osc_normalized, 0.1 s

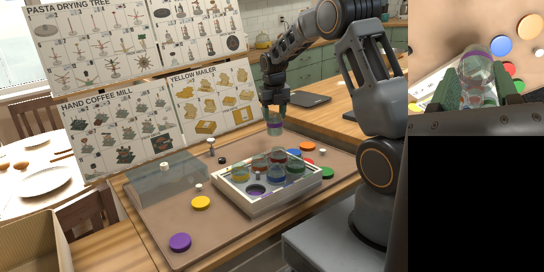R 544 -96 172, 9 -3 -100, -38 -92 -1, 47. Base. Camera -220 528 552, 83 -38 -41, -46 -88 -13

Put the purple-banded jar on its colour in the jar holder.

[-0.089, 0.111, 0.033, 0.002, 0.010, 0.062, 0.10, 0.000, 0.000, 0.000]
